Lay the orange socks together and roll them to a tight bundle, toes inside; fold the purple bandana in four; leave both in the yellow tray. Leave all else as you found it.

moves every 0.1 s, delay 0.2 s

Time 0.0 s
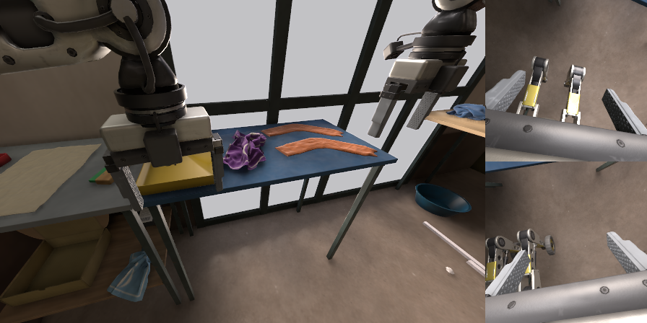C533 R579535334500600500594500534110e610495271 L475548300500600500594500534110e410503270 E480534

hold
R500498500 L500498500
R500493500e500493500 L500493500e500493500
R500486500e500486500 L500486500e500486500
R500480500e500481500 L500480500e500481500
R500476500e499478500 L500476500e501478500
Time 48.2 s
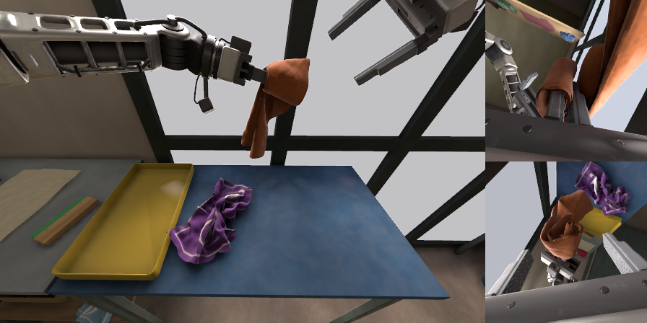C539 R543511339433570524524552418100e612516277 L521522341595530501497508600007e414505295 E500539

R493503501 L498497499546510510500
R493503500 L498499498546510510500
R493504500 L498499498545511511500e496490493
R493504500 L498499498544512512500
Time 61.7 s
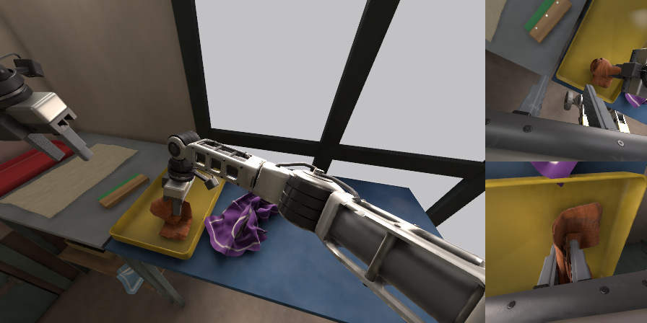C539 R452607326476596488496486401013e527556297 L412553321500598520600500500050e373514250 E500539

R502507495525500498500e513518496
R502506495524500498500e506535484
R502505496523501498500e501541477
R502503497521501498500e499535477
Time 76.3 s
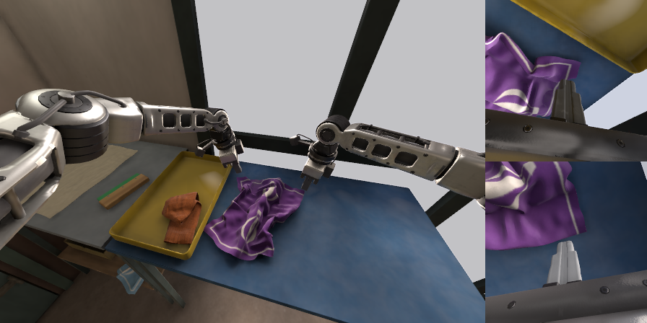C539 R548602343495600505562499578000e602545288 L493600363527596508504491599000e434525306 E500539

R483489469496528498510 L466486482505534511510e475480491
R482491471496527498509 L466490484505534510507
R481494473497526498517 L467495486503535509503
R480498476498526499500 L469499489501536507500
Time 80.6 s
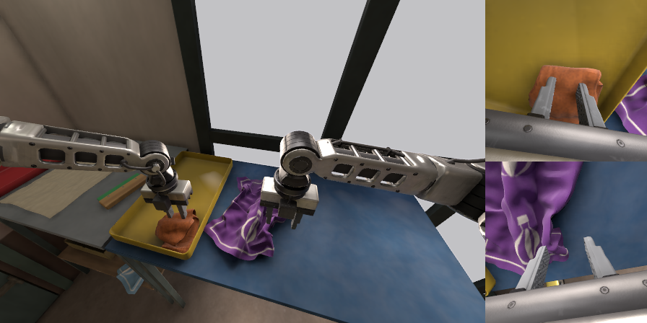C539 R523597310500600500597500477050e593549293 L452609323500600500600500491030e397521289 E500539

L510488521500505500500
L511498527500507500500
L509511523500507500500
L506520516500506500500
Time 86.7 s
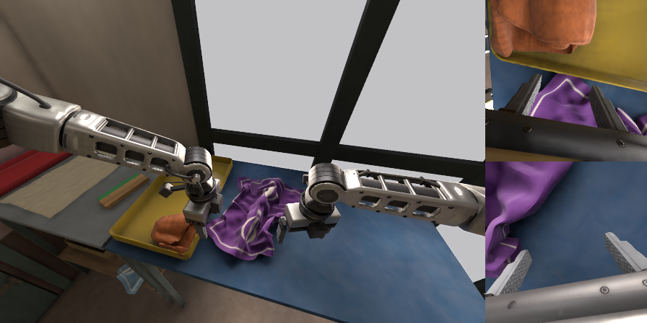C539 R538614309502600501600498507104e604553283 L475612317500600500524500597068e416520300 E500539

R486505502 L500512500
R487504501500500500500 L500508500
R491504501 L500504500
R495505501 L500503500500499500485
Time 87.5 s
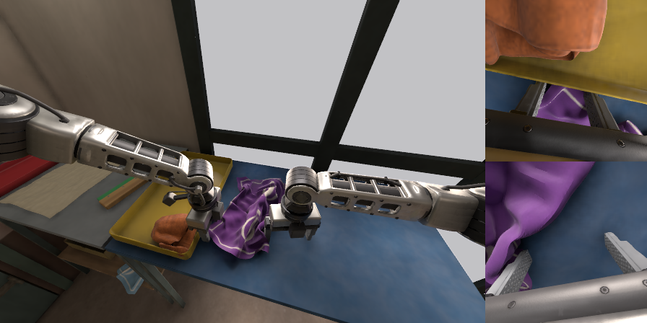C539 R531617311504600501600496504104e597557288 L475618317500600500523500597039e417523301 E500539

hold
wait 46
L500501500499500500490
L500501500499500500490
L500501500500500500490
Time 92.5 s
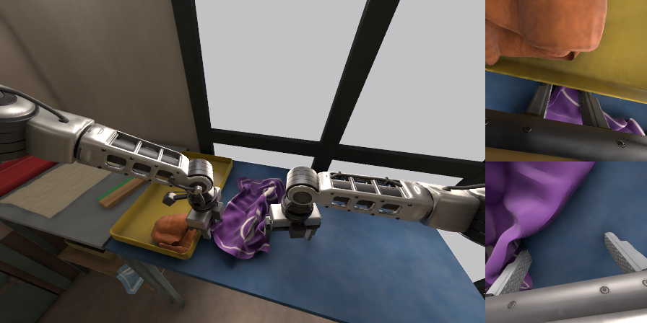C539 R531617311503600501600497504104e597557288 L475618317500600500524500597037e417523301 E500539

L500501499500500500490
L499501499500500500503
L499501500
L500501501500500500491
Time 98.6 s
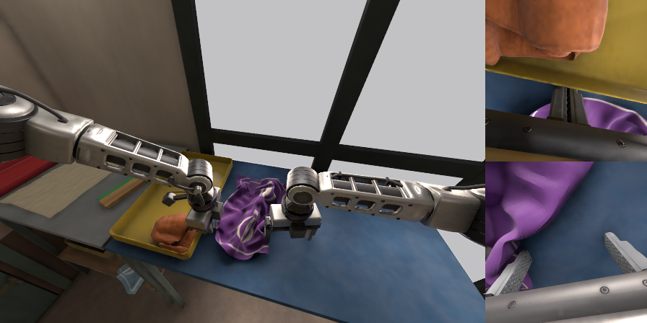C539 R531617310503600501600497504104e598557287 L475618317500600500524500597002e417523301 E500539

R510503492 L503494497500499500500
R511503491 L503495497500497500500
R513503489 L502497497500492500500
R515503488 L502498496500487500500
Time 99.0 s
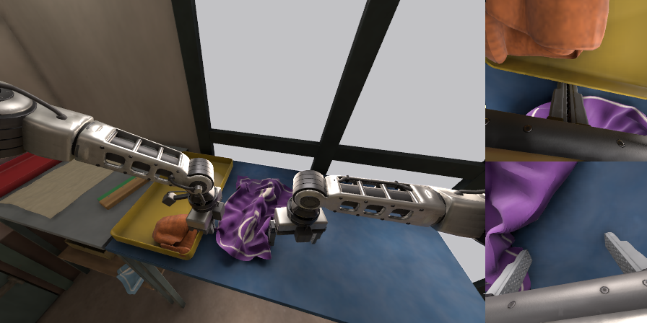C539 R534618308502600501600498504104e601556284 L476616316500600500522500597002e418521301 E500539

R515502487 L502499495500484500500
R515502487 L502500495499483500500
R515503487 L501500495499482500500
R516503486 L501500495500482500500
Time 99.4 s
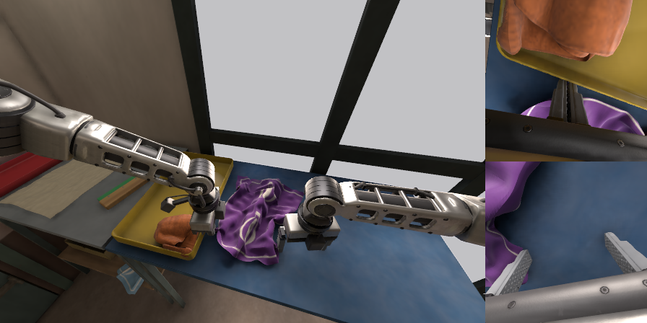C539 R540618303503600501600497504104e607555280 L477615314500600500500500600002e418521301 E500539

R516503486 L501500495500482500500
R515502487 L502500496500483500500e502496500
R513502489e509494492 L501501496500485500500
R511500490 L501500497500488500500
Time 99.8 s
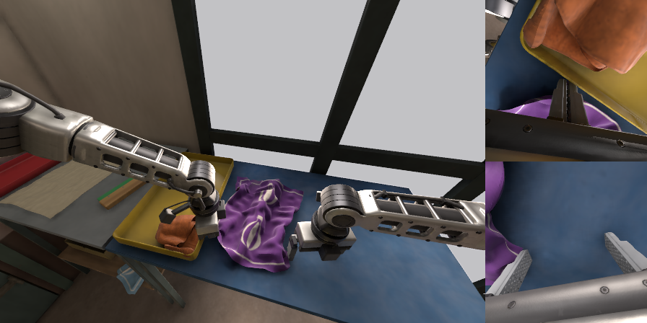C539 R545618298502600501600498504104e611554275 L477615312500600500476500597002e418521301 E500539

R508494494499500498500 L501500498500493500500
R504487497499501499490 L501500499500497500500
R498481499500507500500
R494480499500514501480
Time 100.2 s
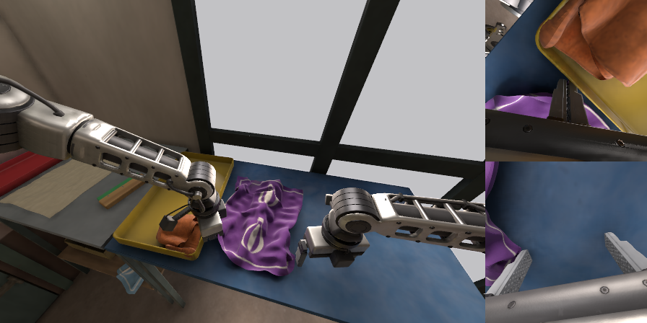C539 R549614295503600500600497503094e615550272 L478615311500600500462500592002e418520301 E500539

R488483501500522503500
R485487502500529504480
R483490502500531504500
R484492502500529504496
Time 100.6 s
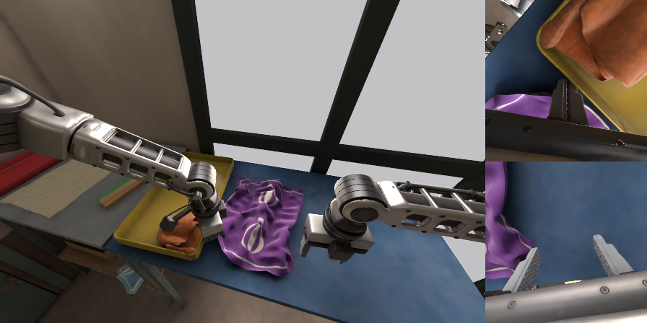C539 R545607295500600500596500472054e614550274 L478615311500600500462500592002e418520301 E500539

R488494501500522503500
R493497500500514502500
R496499500500507501500
hold
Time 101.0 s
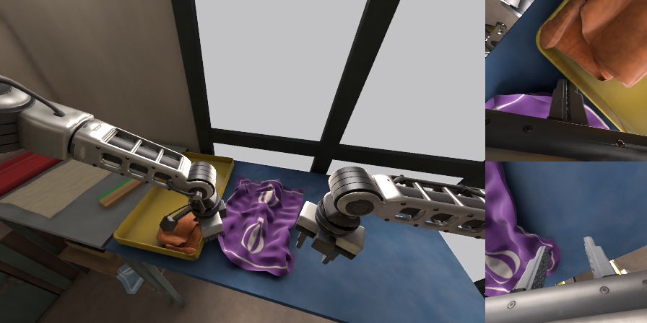C539 R539604296495600501581504442050e611551276 L478615311500600500462500592002e418520301 E500539

hold
hold
R500500500501494500500
R498500501501486500500
R497501501500475499500
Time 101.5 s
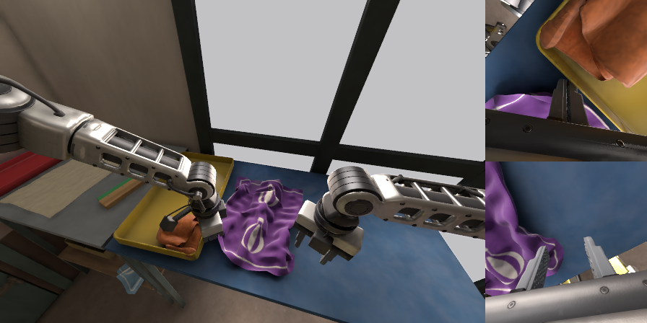C539 R539604296495600501580504440050e611552276 L478615311500600500462500592002e418520301 E500539

R495502500500465499500e495495508
R494502500501459499500
R495501501501458499500
R495502501501457499500
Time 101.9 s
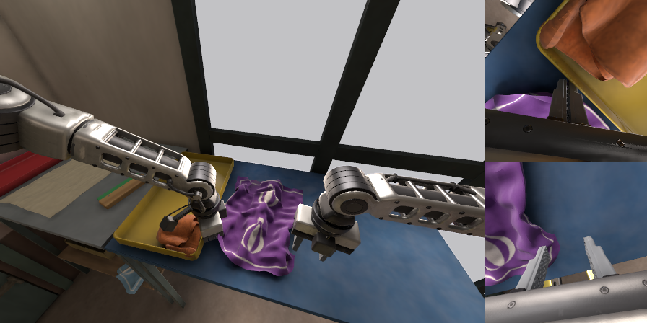C539 R538605296496600500596504472050e610551278 L478615311500600500462500592002e418520301 E500539

R494502501501457499500
R494502500501457499500
R495501500501457499500
R495501501501457499500e494494508
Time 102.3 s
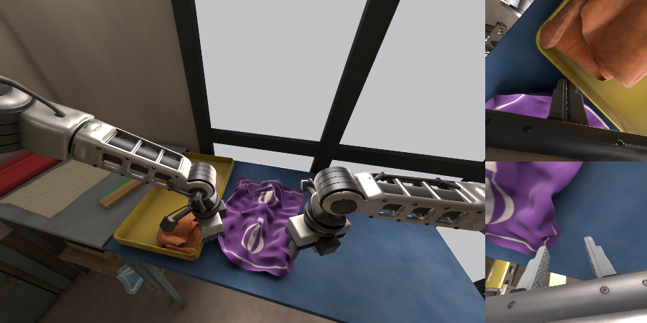C539 R535606296498600499591502542050e606550282 L478615311500600500462500592002e418520301 E500539

R495502501501458499500
R494504501500462500500
R494508501500469500500
R495514501501480500500
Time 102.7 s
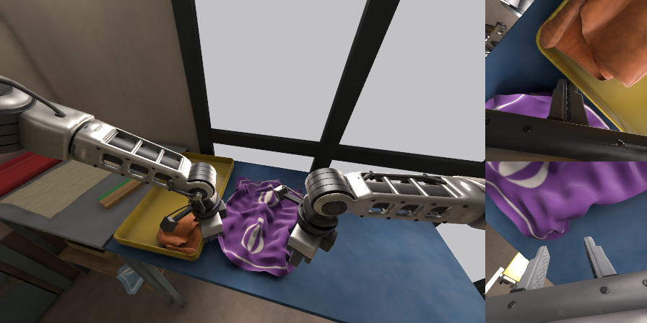C539 R533607296500600500548500588050e604549285 L478615311500600500462500592002e419520301 E500539

R496519501501491500500
R497520501500497500500
R498519500
R499514500
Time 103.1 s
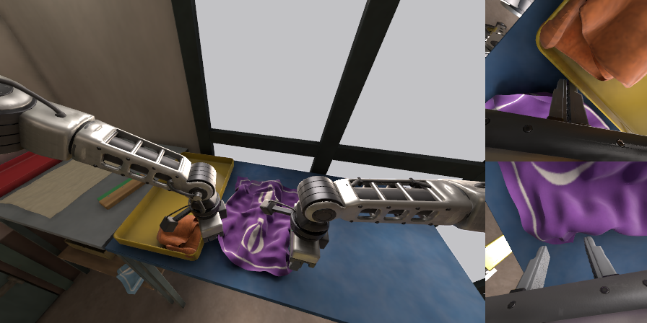C539 R530613297500600500524500597050e601552286 L478615311500600500462500592002e418520301 E500539

R500508500500500500490
R501503500500500500490
hold
R501502500500501500503
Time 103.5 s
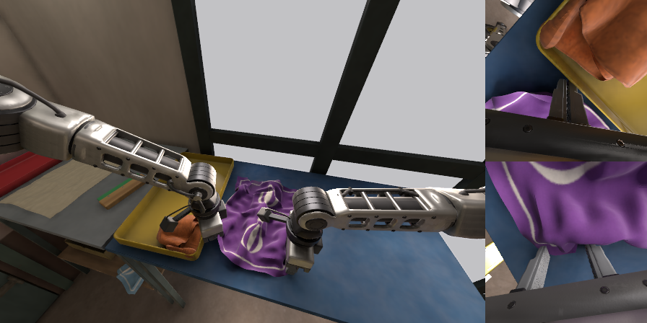C539 R530618297500600500523500597040e601554286 L478615311500600500462500592002e419520301 E500539

R501502500500501499490
hold
R501502501501500500497
hold
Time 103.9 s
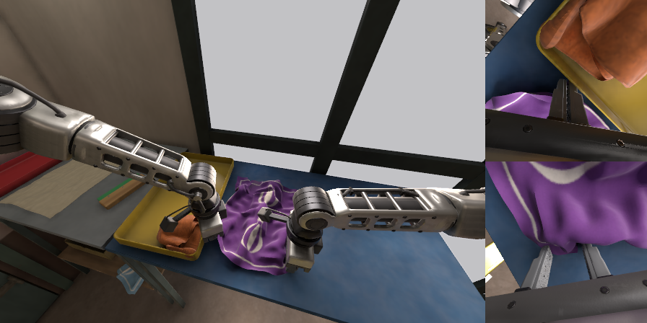C539 R530618297500600499524501597031e601554286 L478615311500600500462500592002e419520301 E500539

R501502501501500499490
R501502501500500499500
R501502501500500500497
hold
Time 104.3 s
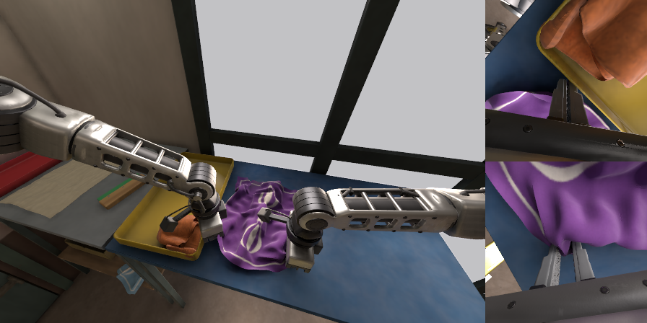C539 R530618297500600500523500597018e601554286 L478615311500600500462500592002e419520301 E500539

R501502500501501499492
R501502501500501499492
R501502501500500500495
hold
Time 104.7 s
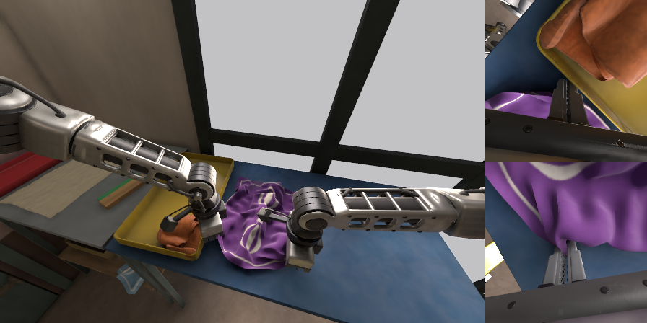C539 R530618297500600500524500597005e601554286 L478615311500600500462500592002e419520301 E500539

R501502500
hold
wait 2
R501501500500501499500 L499500501500504500500
R501500500500502499500 L497500501500509500500
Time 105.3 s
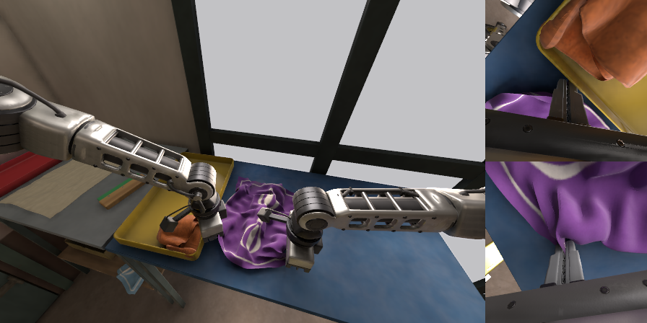C539 R530618297499600500523500597002e601554286 L478615311500600500462500592002e419520301 E500539

R501499500500502500500 L495500502500516500500
R500497501500503500500 L494500502500523500500
R500495501500503500500 L492499503500528500500
R500494501500503500500 L492499503500528500500
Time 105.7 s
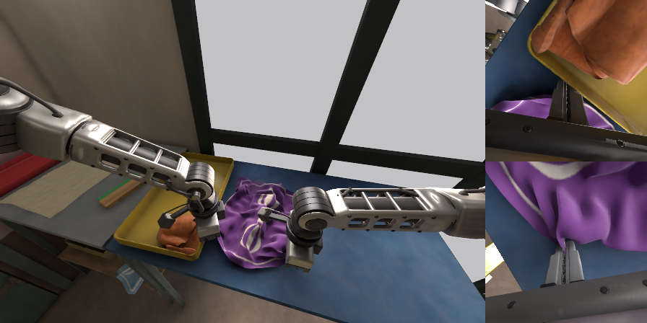C539 R530618297500600500526500597002e601554286 L476615311500600500479500598002e417520301 E500539

R500493500500503500500 L493498503500524500500
R501492501 L495495502500518500500
R502489502500501500500 L497491501500510500500
R503487502 L499488501500504500500
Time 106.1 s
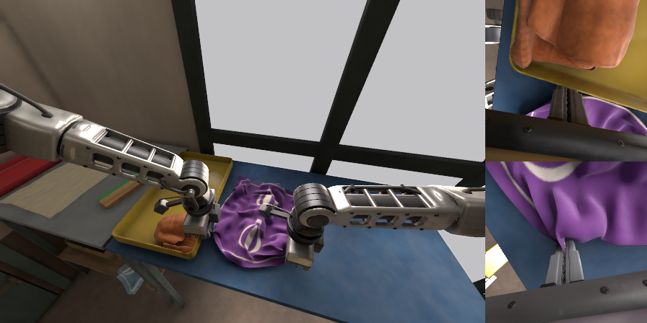C539 R530615297500600500530500595002e601552286 L473615312500600500517500598002e414520299 E500539

R504485502 L500485502
R505485503e505488500 L501484502
R505485503 L501484502
R504486502 L501485501e500489497
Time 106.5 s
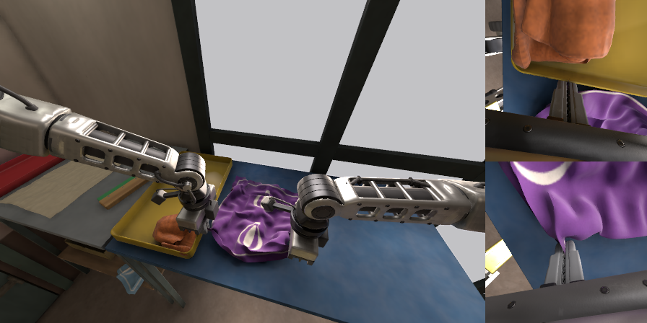C539 R532609298500600500530500595002e603549286 L473609313500600500523500597002e412516298 E500539

R503489501 L500489501
R502494501 L500494501
hold
R500499501 L500499500
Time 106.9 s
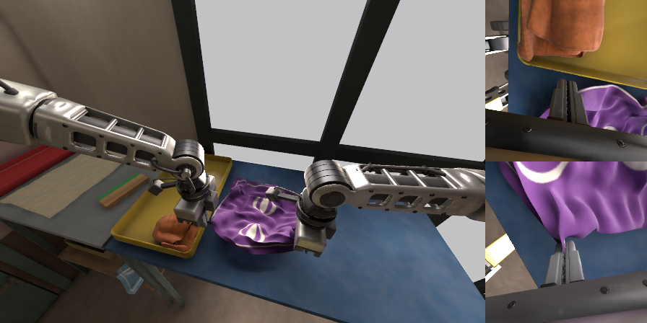C539 R533604299500600500530500595002e604546286 L473603314500600500523500597002e412513297 E500539

hold
R500500500
L500500500500501500500
R500500500
R501498501 L501498502
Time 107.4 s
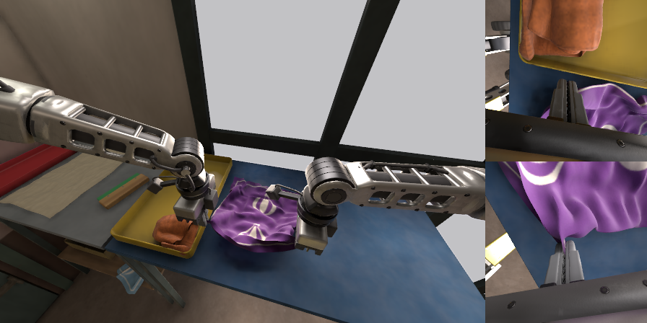C539 R533603299500600500530500595002e604545286 L473602314500600500523500597002e412513297 E500539

R501495504 L502495504500501500500
R503490507 L503489509500503500500
R504486510 L505484513500503500500
R506483514 L507480518500503500500
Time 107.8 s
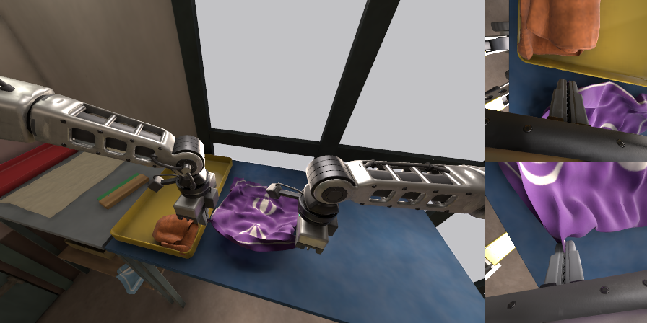C539 R534602300500600500530500595002e605544286 L474601315500600500525500597002e412512297 E500539

R507483518 L508480521500503500500
R508485521 L509482525500503500500
R508488523 L510485527
R509492525 L510490529
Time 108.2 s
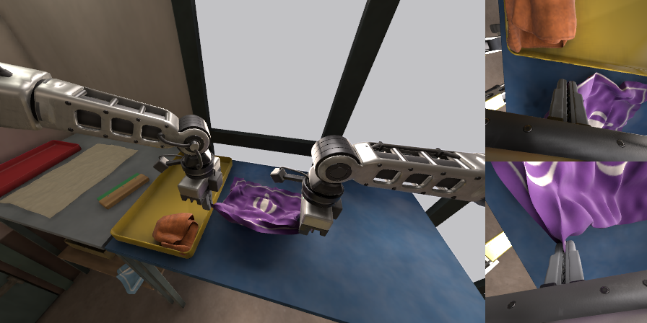C539 R536594307500600500530500595002e606541286 L477593323500600500530500595002e416510298 E500539

R509494526 L511493530
R509496523 L510495527
R508498520 L509497523
R505500514 L506499517
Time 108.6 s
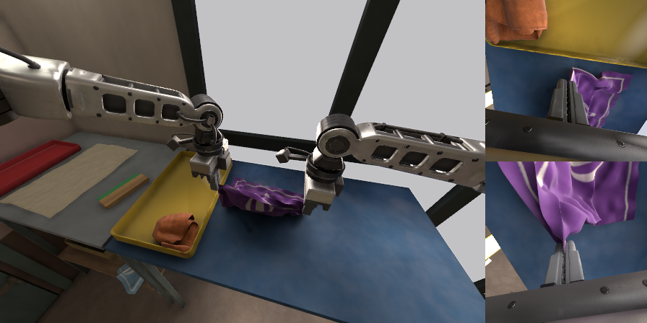C539 R540591318500600500530500595002e605539286 L481588336500600499531501595002e423512301 E500539

R503500509 L504500511
hold
L500499501501500500500
hold
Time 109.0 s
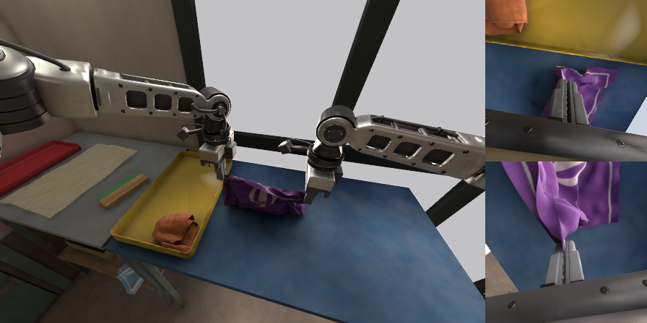C539 R542591323500600500530500595002e605539287 L483588342500600499531501595002e426513302 E500539

hold
hold
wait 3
R501501503 L501502504
R503502507 L503503508
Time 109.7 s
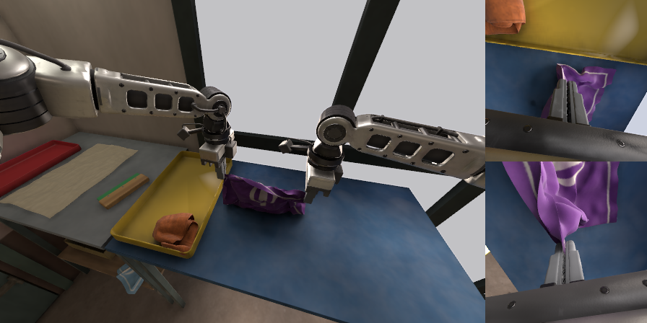C539 R542591323500600500530500595002e605539287 L483587342500600500531500595002e426513302 E500539

R505504512 L506505515501500500500
R507506517 L508507522
R508509522 L509512527502500499500
R509512525e494501505 L510515530503500499500
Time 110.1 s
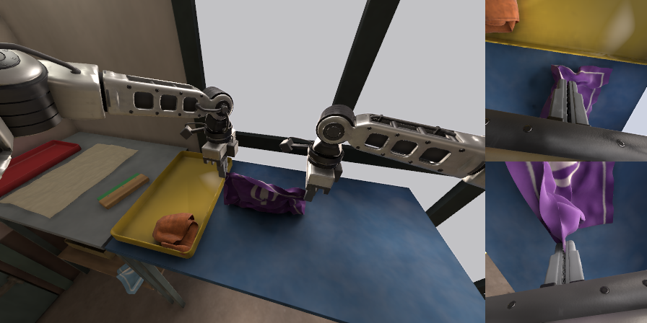C539 R544592327500600500530500595002e604540287 L485589347500600501530499595002e431516304 E500539

R509516525e494501505 L510519529503500499500
R509518524e494505504 L509521526503500499500
R507521520 L508524522504500500500
R506522517 L507525519504500500500
